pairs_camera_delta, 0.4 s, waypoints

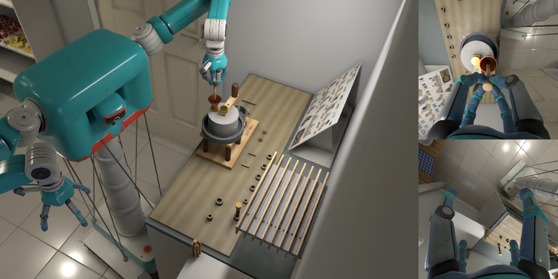R -393 190 1027, -1 65 76, 61 -60 52, 126, tips 0 -73 123, 72 0 123, 0 72 123, -72 0 123. L 20 -213 1361, 1 65 76, -95 24 -19, 12, tips 0 12 123, 13 0 123, 0 -13 124, -13 0 123. Base. Camera 1279, 1 -65 -76

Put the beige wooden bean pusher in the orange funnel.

R: position x=+0 y=+0 z=+0 | L: position x=+0 y=+6 z=+7 grip=-12 thumb thumb_x=+0 thumb_y=-11 thumb_z=-6 index index_x=-17 index_y=+0 index_z=-9 middle middle_x=+0 middle_y=+17 middle_z=-9 ring ring_x=+15 ring_y=+0 ring_z=-8 | base forward=+0 left=+0 turn_left=+0.0
